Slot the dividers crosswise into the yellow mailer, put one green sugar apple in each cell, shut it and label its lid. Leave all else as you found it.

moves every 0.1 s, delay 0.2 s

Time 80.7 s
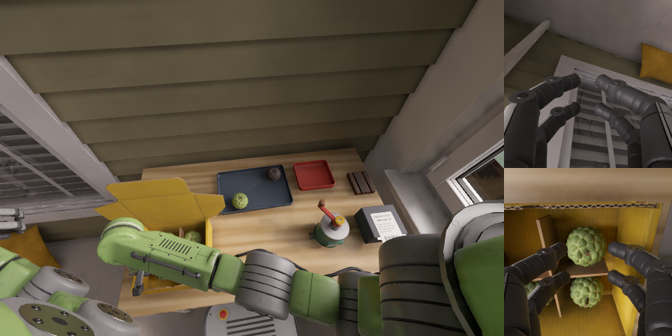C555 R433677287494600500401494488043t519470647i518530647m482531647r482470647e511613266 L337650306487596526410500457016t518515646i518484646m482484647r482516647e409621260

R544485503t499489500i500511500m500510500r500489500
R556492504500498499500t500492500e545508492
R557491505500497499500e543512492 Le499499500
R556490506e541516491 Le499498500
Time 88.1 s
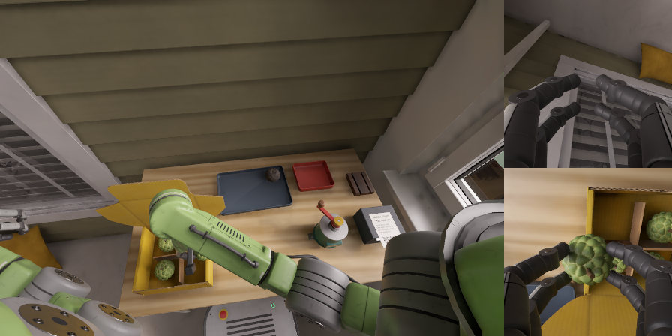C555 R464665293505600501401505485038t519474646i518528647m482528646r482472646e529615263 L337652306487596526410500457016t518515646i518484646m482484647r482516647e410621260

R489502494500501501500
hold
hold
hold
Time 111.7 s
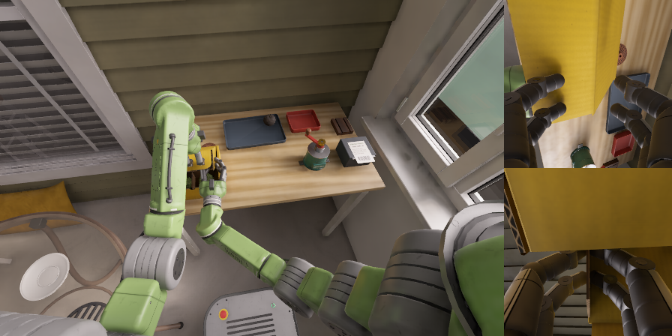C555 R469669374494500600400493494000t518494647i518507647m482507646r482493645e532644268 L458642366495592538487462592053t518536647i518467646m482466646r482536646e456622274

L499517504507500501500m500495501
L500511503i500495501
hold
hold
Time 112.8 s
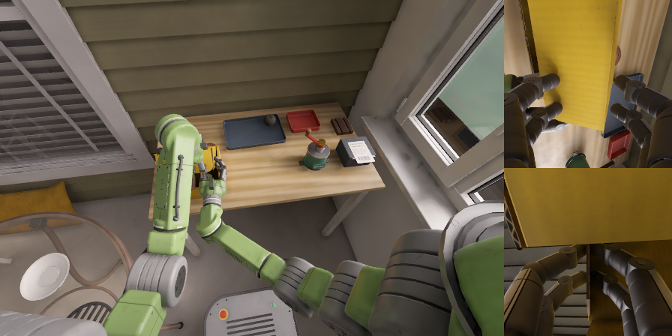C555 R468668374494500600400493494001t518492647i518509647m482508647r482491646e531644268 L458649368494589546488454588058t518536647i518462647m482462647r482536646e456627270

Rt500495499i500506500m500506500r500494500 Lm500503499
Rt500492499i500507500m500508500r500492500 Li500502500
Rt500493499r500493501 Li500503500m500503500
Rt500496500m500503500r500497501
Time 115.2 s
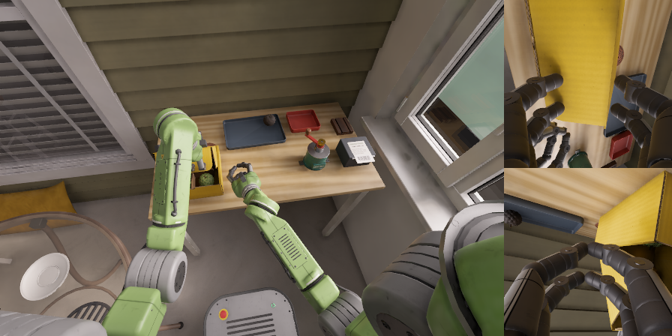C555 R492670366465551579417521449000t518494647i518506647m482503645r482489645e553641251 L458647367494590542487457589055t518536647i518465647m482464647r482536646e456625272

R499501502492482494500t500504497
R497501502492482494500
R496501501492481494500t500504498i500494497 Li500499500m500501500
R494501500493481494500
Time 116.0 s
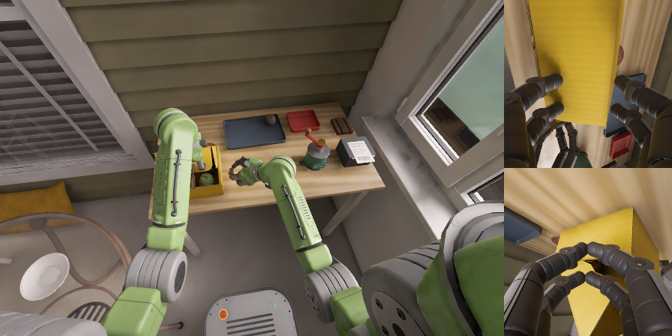C555 R489672366445573541457517412000t518494647i518506647m482503645r482489645e546637269 L458647367494590542487457589056t518536647i518464647m482464647r482536646e456625272

R493501499494482493500 Li500500501
R492501500494482493500i500495497 Li500501500
R492501500493482493500i500495498 Lm500499501
R492501500493482493500
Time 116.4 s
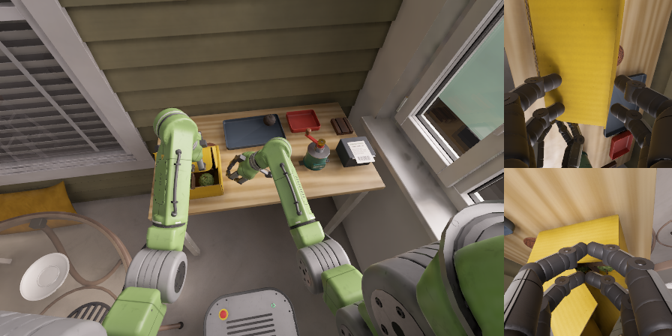C555 R486673366444581520482512402000t518493646i518506647m482503645r482489645e542632282 L458647366494590542487457589056t518536647i518464647m482465646r482536646e456625271

R491503499494483494500
R488507498495486495500t500503499i500495498
R485511497496490496500
R488515498
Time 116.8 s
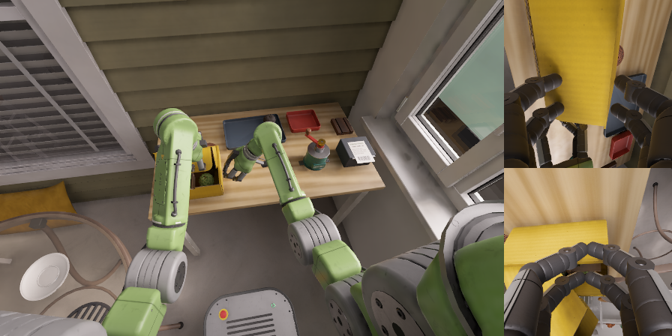C555 R482675365450586499508503400000t518494646i518506647m482503645r482489645e537626294 L458647366494590542487457589056t518536647i518464647m482464647r482536646e456625271

R493515498i500496498
R498510499
R501506498500500500500
Rt500502498
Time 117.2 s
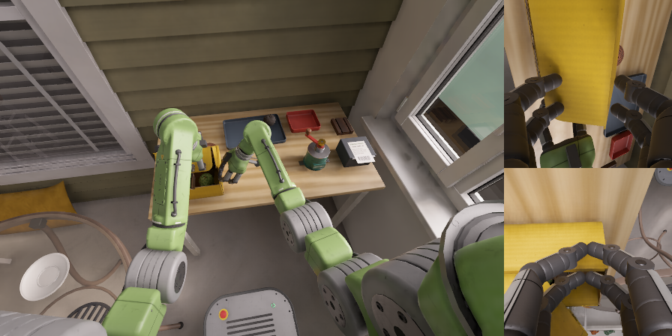C555 R478680365452587493514500401000t518493646i518506647m482503645r482490645e535626297 L458647366494590542487457589056t518536647i518464647m482464647r482536646e456625271

hold
R500505498 L500501501
L499505504501500500500m500500499
Rt500503499 L499509506503500500500
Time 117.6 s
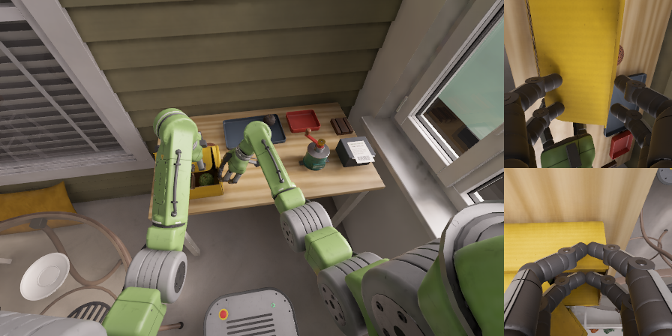C555 R478680365451587493514500401000t518493646i518506646m482503645r482490645e535626297 L458647367494590542487457589056t518536647i518464647m482464647r482536646e456625272

L499513508502500500500
L499514508499500500500
L498515510494500499500m500500501
L498515510491500499500
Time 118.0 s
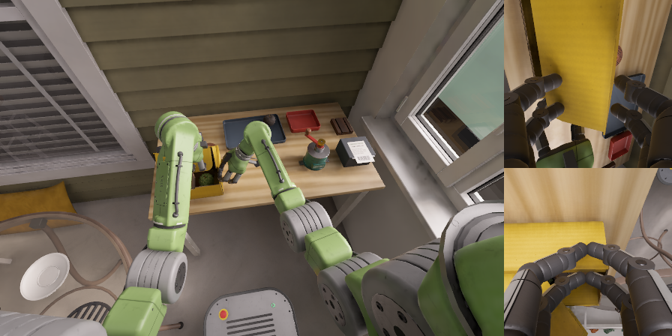C555 R478680365451587493514500401000t518493646i518506646m482503645r482490645e535626297 L457650369494590544487456589056t518536647i518464646m482464646r482536646e456627273

L499516503497500499500
L501518494505500500500
L502519488510500501500i500500501
L502520488511500502500
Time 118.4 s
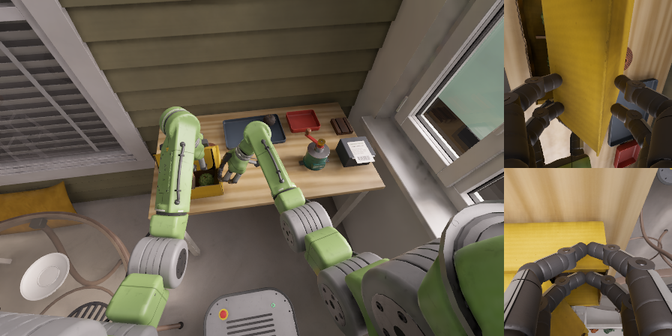C555 R478680365451587493514500401000t518493646i518506646m482504645r482490645e535626297 L457658371494592539487461591056t518536647i518464646m482464647r482536646e455627274

L501520489511500502500
Rt500502499 L501521491511501502500
L501522492511501501500i500501500
L501521493509500501500
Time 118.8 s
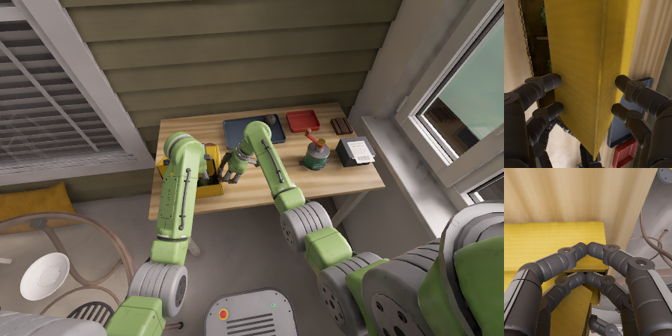C555 R478680365451587493514500401000t518493646i518506646m482503645r482490645e535626297 L458664367493586550488449585057t518536647i518463647m482463647r482536646e455634262

L500516495499500500500t500499500
R501503499 L500510496488500498500m500502499
R506495500 L501506495482500497500i500503499
R512484500 L501504493480500497500t500497500i500505499m500505499r500496500
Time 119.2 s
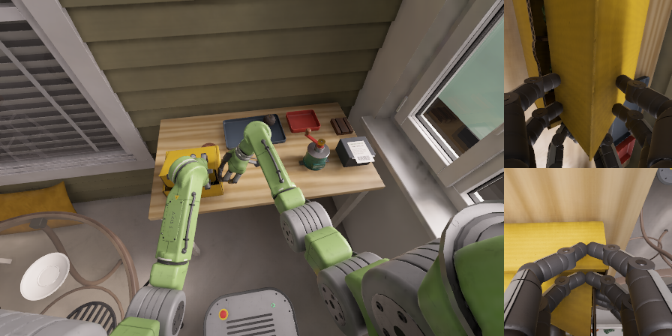C555 R478680366451587494514501401000t518493646i518506646m482503645r482489645e535626298 L458671365492584554489445583059t518537647i518462647m482462647r482537646e455636259

R515474501 L501504493481500498500t500493499i500510498m500510499r500490499
R516473501500501500500i500497499 L501505494484500498500r500491499
R522483500499508501500t500497500i500503500m500504501r500498500 L501512494485500498500r500492499
R529494501499515503500t500488501i500513501m500513502r500492501 L500519494486500498500t500501500i500501500m500501500r500496499
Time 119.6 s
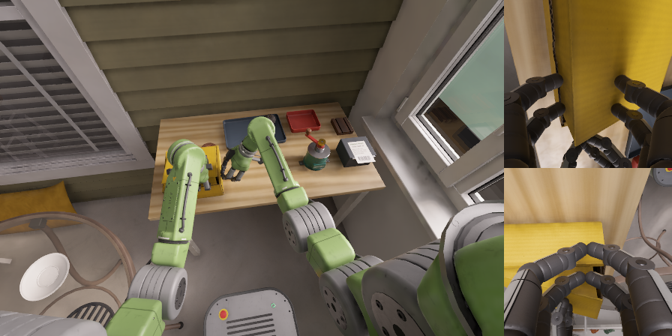C555 R483673365452587493514500401000t518493646i518506646m482503645r482489645e537624295 L459674361495595531487469594048t518533646i518468646m482469646r482534646e456631268

R533502501498519503500t500482500i500519500m500518501r500489501 L500519496490500499500i500498501m500497500r500499500
R533503502498519503500t500486500m500515500r500490501 L500512498494500499500t500505501i500493501m500492501r500505501
R532503501498520504500i500509500m500509500 L501497499t500504501m500493501r500506501
R532503501498520504500t500499500i500503500 L501486499r500507502
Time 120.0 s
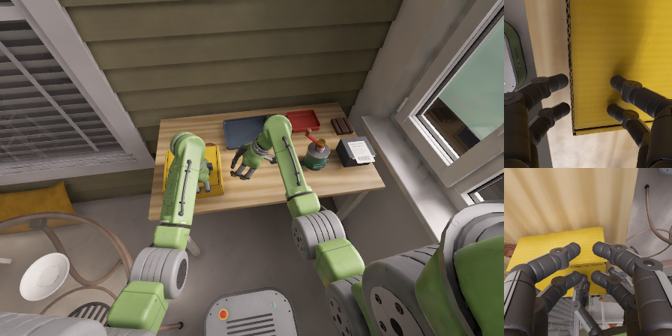C555 R494671366448586502493498400025t518478646i518519647m482517646r482481646e544627289 L459680360498599515486484598046t518532646i518470646m482470646r482531645e455629274

R532502501498520503500 L500477500
R531502501498519503500 L501474503t500497500i500503500m500503500r500497500
R531502501498520504500t500501500i500499500 L503476516496500500500t500495500i500505501m500505500r500495500
R532502501498520504500e508495483 L506477532493500499500t500495500m500505500r500495500e502485525
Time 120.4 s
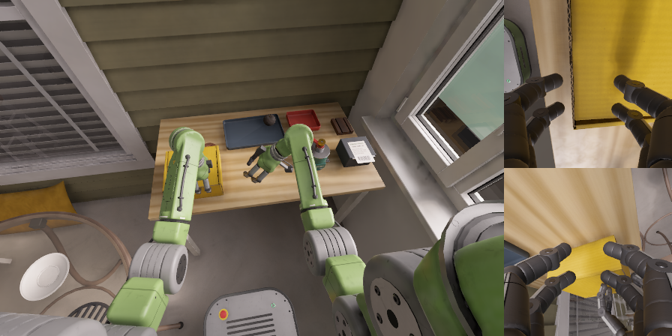C555 R507672367447583515466494406033t518475646i518525647m482523646r482477647e549631281 L459674360498599514486486598055t518535647i518465646m482464647r482537647e455626276

R532503502498520503500 L508478543491501499500t500494500i500505500m500505500r500495500
R530503502498518503500t500501500i500499500 L508479542490501499500t500494500i500506500m500505500r500494500
R519502501499512502500 L505484527493500499500t500494500i500506500m500505500r500494500
L502493508t500494500i500505500m500505500r500494500
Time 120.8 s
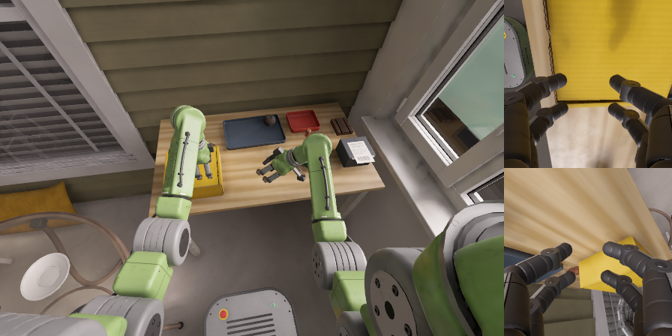C555 R520674369448581527441489420032t518476646i518524647m482523646r482477647e551630274 L461666373499600504487496599042t518528647i518470647m482470647r482531647e457613298

Lt500494500i500506500m500505500r500494500
Lt500494500i500506500m500505500r500494500
R499499498 Lt500494500i500506500m500505500r500494500
Lt500494500i500506500m500505500r500494500
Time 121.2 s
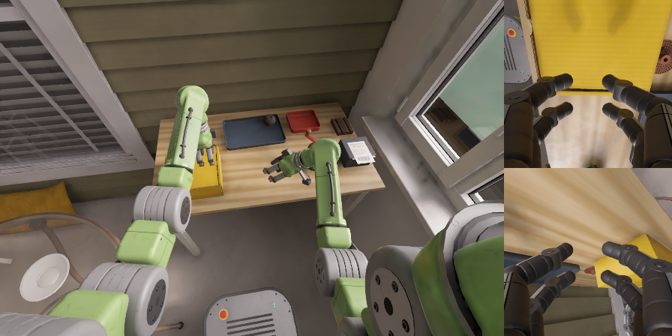C555 R524674369449580531436488424030t518477646i518523646m482523646r482477647e552631272 L462663377500600500486500599027t518520647i518477647m482476647r482524647e457610300

L499501501t500494500i500506500m500505500r500494500
R500500501 Lt500494500i500506500m500505500r500494500
L499499500t500494500i500506500m500505500r500494500
Lt500494500i500506500m500505500r500494500
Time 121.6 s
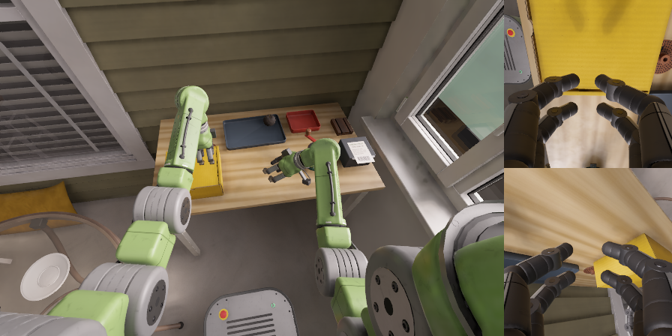C555 R524674369449580531436488424030t518477646i518523646m482523646r482477647e552631273 L462664377500600500486500599012t518513647i518485647m482482647r482517647e457610301

Lt500494500i500506500m500505500r500494500
Li500506500m500505500r500494500
R506500499499504501500 Li500505500m500505500r500494500
R518501500499512502500 Lm500506500r500495499
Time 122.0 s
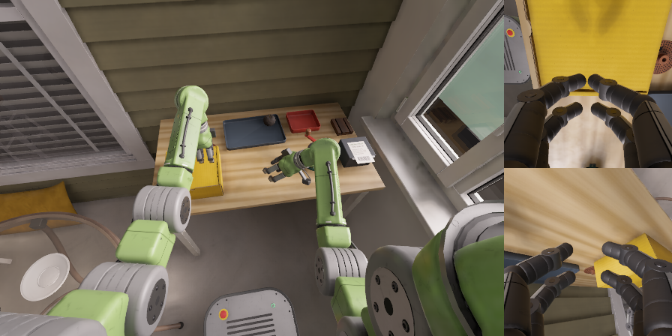C555 R524674369449580531436488424030t518477646i518523646m482523646r482477647e552631273 L462663378500600500486500599000t518505647i518491647m482488647r482510647e457610301

R528502501498518503500 Li500504499m500506500
R532502501498519503500 Lt500497498i500506497m500503498r500496498
R532501501499519504500 Lt500496498r500495498
R532502501499520505500 Li500507497m500503498
